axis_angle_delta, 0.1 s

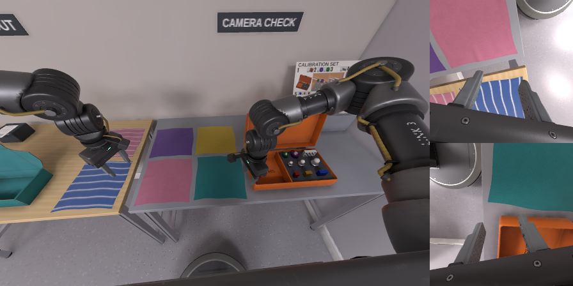R 427 -172 147, 0 0 -100, 96 27 0, 51. L 457 310 231, 0 0 -100, -89 46 1, 55. Base. Head -5 46. Camera 131 -7 662, 69 -6 -72, -9 -100 0

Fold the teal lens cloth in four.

right position: 1.6 0.2 -0.5; rotation: 0.00 0.00 -1.00 5.5
left position: 2.4 -4.0 -2.1; rotation: -0.04 -0.44 0.90 1.1; gripper: 5.2
base: 0.0 0.0 0.0
